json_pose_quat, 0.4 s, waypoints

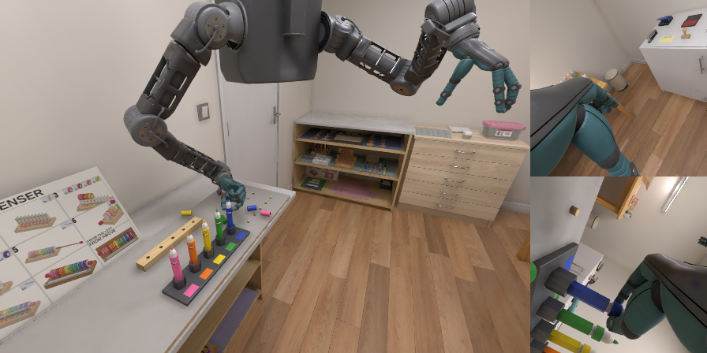R 108 -265 124, 70 -70 -14, 71 70 0, 8, tips 15 31 124, 15 63 125, 7 44 65, -10 42 59. L 543 168 477, 0 0 -100, -100 0 0, 96, tips 15 12 123, 21 -106 124, 4 -106 125, -13 -107 122. Base. Camera 749 -546 570, -75 50 -43, 56 83 -1
{"right": {"position": [0.108, -0.265, 0.124], "rotation": [0.606, 0.289, 0.696, -0.253], "gripper": 0.008, "thumb": [0.015, 0.031, 0.124], "index": [0.015, 0.063, 0.125], "middle": [0.007, 0.044, 0.065], "ring": [-0.010, 0.042, 0.059]}, "left": {"position": [0.543, 0.168, 0.477], "rotation": [0.000, 0.707, -0.707, 0.000], "gripper": 0.096, "thumb": [0.015, 0.012, 0.123], "index": [0.021, -0.106, 0.124], "middle": [0.004, -0.106, 0.125], "ring": [-0.013, -0.107, 0.122]}, "base": [0.000, 0.000, 0.000]}

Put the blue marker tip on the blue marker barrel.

{"right": {"position": [0.106, -0.262, 0.129], "rotation": [0.602, 0.302, 0.690, -0.263], "gripper": 0.016, "thumb": [0.015, 0.024, 0.124], "index": [0.015, 0.070, 0.126], "middle": [0.007, 0.044, 0.066], "ring": [-0.010, 0.041, 0.060]}}
